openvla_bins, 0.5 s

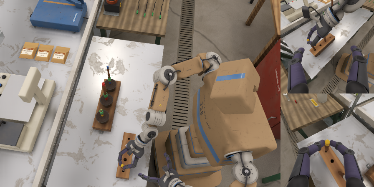R -84 351 1166, -54 78 31, -73 -62 28, 9, tips 0 -13 146, 0 13 146. L 61 325 1079, -51 -28 82, 79 -53 31, 126, tips 0 75 146, 0 -74 147. Base. Camera 1387, 4 -47 -88

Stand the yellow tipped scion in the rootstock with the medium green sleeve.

105 46 96 126 127 129 0 128 128 128 128 128 128 128 128 128 128 128 128 255 128 128 128 128 128 128 128 128 128
